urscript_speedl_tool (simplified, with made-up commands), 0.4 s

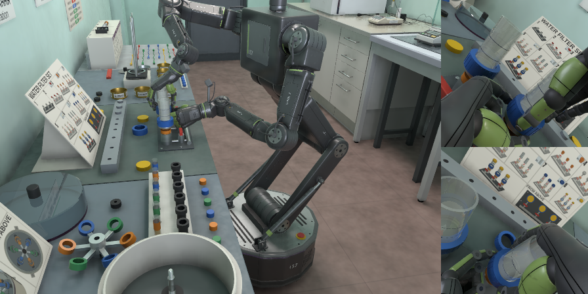R -219 521 1311, 0 100 -1, -99 0 -17, 51, tips 15 12 124, 21 80 126, 4 77 126, -12 71 122, -27 83 109. L -210 550 1308, -88 22 43, 44 -1 90, 28, tips 16 -19 124, 15 -79 126, 6 -45 63, -10 -43 56, -22 -42 51. Base. Camera 1409, 0 47 88, 100 -1 0

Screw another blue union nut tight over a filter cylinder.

right: speedl(in_tool([-0.001, -0.006, 0.001, 0.00, 0.02, 2.03]), a=5)
right: rq_move(158)
right: set_thumb([0.000, 0.000, 0.000])
right: set_index([0.000, 0.000, 0.000])
right: set_middle([0.000, 0.000, 0.000])
right: set_ring([0.000, 0.000, 0.000])
right: set_little([0.000, 0.000, 0.000])
left: speedl(in_tool([0.000, -0.001, -0.001, 0.00, 0.00, 0.00]), a=5)
left: rq_move(221)
left: set_thumb([0.000, 0.000, 0.000])
left: set_index([0.000, 0.000, 0.000])
left: set_middle([0.000, 0.000, 0.000])
left: set_ring([0.000, 0.000, 0.000])
left: set_little([0.000, 0.000, 0.000])
set_base([0.000, 0.000, 0.000])
